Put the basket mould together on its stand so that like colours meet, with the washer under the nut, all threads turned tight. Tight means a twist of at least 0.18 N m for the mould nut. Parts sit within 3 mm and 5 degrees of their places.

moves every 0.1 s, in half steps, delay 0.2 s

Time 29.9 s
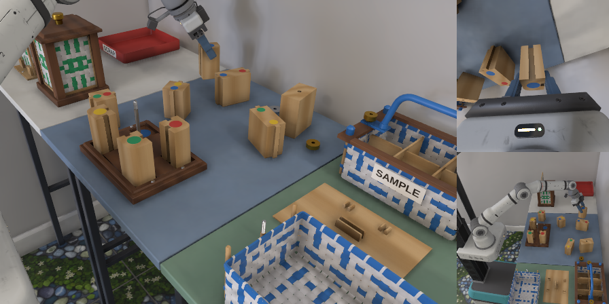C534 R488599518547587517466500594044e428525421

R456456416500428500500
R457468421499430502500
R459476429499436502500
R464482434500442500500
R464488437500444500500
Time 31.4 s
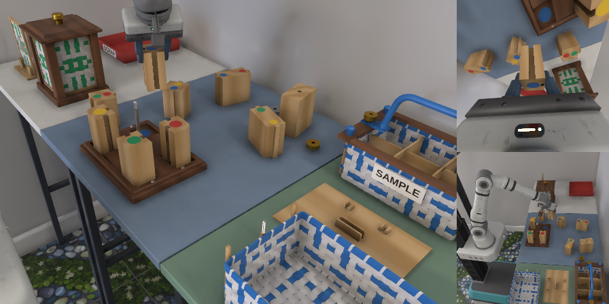C534 R457587460478587545410500456044e421488372

R487570474498478499500
R496544491498492499500
R499516497
hold
hold
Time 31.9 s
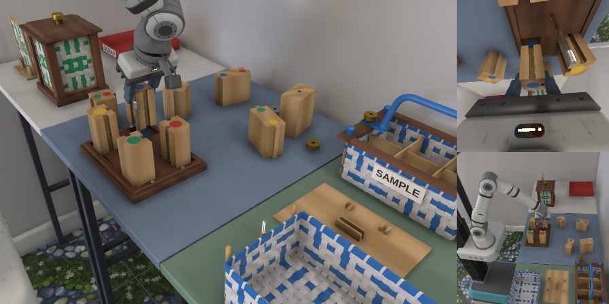C534 R452603451467587537425500434044e426490376

R500516500
R500530500
R500532500
R500524500
R501512498
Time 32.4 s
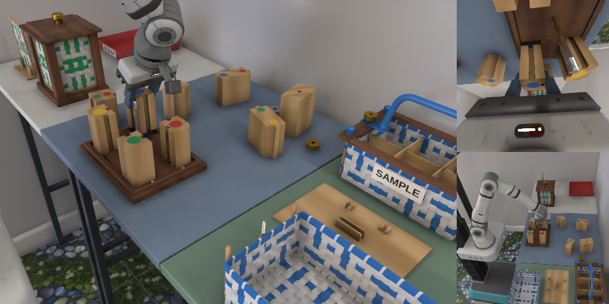C534 R452607451467587537424500434044e428492378

hold
hold
R500500500
R500500500500500500510
hold
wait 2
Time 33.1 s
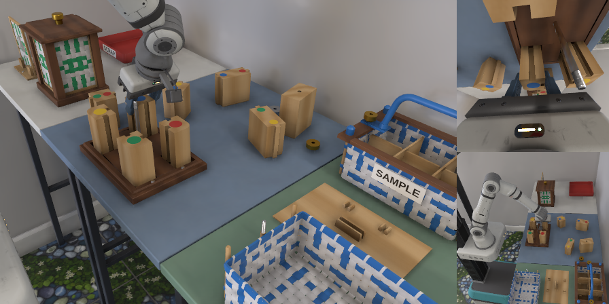C534 R452609450467587538425500434044e429492378

R500494500
R500462500
R501428503
R506410510496510495500
R512416520491522492517
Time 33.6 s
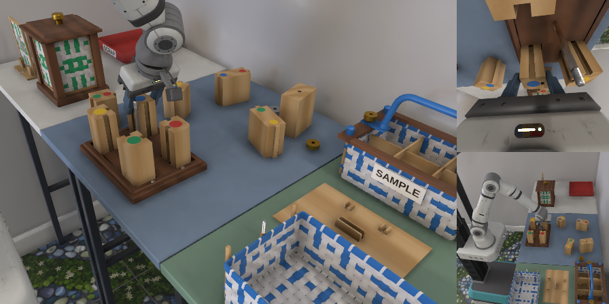C534 R453604451467587538424500434054e426490375

R522442535483536490500
R531474547479546488500
R534500554476550489500
R534512554475552491500
R532520553473554492500
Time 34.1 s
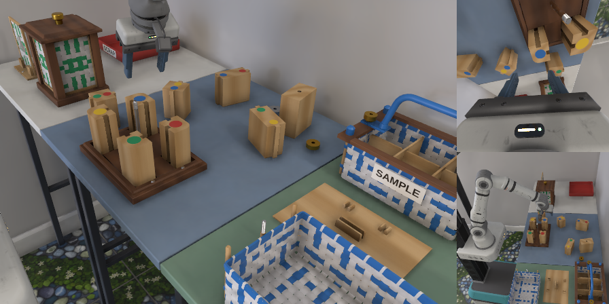C534 R458590458484593533410499457070e420489375

R532526553472558493500
R532534553469562499500
R531540552469562501500
R526550547474550501500
R518552538483534502500
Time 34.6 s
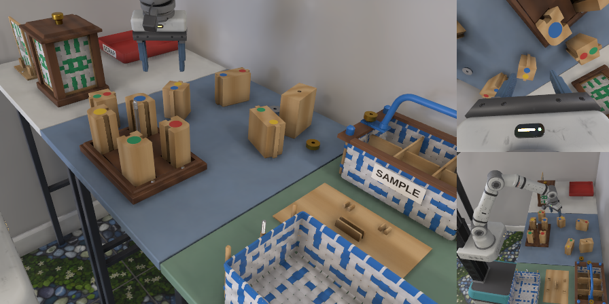C534 R466596472500599511400499506071e426499394

R510534519492518502500
hold
hold
hold
R500530500
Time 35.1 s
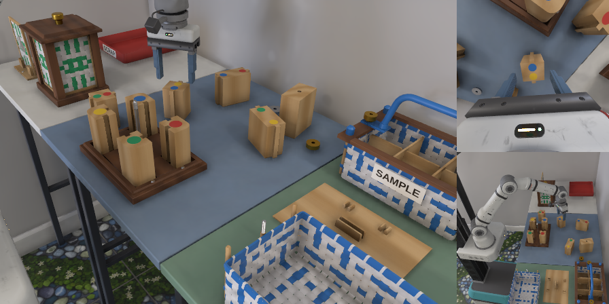C534 R469604478500600500404500527071e430507403

R500558500500500500473
R498564499
R500544500
R498522499
hold
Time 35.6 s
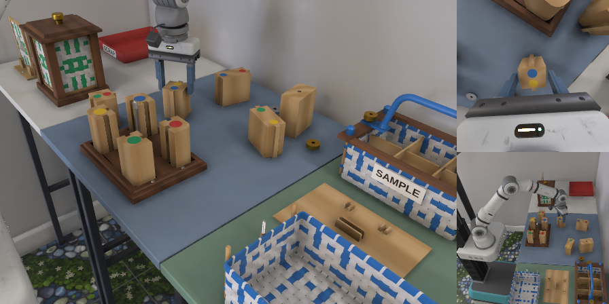C534 R469614478500600500404500527055e432511406

hold
hold
hold
R499470497
R499430497500498500500
R497394496500492500500
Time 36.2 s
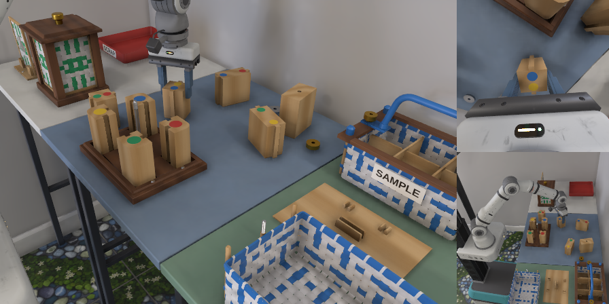C534 R469614478500600500404500527052e431510406

R493388492500482500500
R488410484500458500500
R482434474500434500500
R477458467500420500500
R477468467500416500500
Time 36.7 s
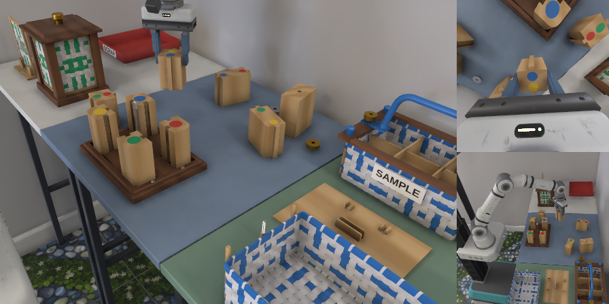C534 R467590475500600500400500499052e426501397

R476474466500416500500
R475478463500416500500
R473482462498416499500
R473482462498416499500
R473484462500418500500
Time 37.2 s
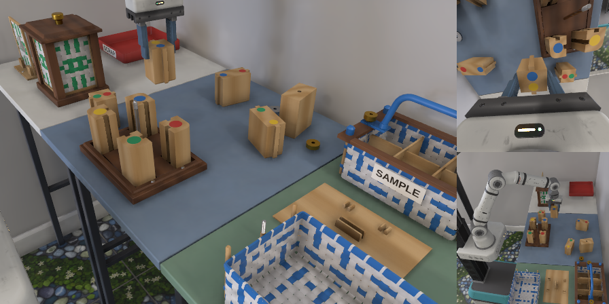C534 R461584466500600500427500432052e421494388

R474486460499418502500
R474490460500416500500
R473492462500416500500
R473492462500416500500
R472492459500418500500
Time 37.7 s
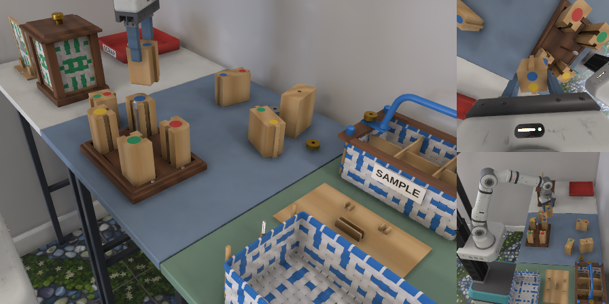C534 R454581456500600500492500400052e416489378

R471496458500418500500
R469500457500420500500
R469514457498434499500
R471524461498454499500
R482520474499476502500
